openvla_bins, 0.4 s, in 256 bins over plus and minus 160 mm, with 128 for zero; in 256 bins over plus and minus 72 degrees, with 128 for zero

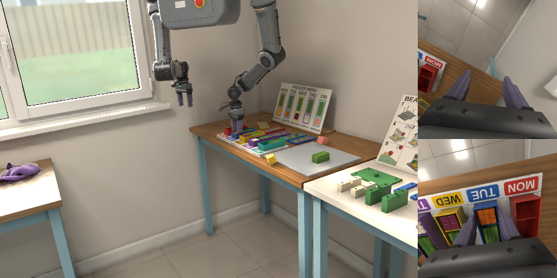R 155 -51 1905, 9 95 30, -45 -23 86, 47. L -135 -201 2026, 9 95 30, -73 -14 67, 66. Base. Camera 1400, -9 -95 -30

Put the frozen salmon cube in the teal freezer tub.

125 98 118 128 128 128 128 128 128 128 128 128 128 180 128 128 128
